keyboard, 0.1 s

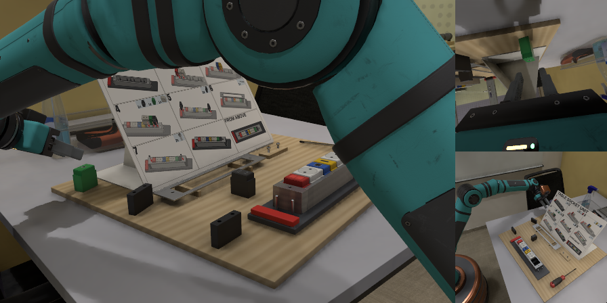R -305 238 774, 44 53 72, -85 0 52, 35. Camera 335, -1 30 95, 100 3 0

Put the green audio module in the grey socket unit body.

> d3 f5 w5 e1
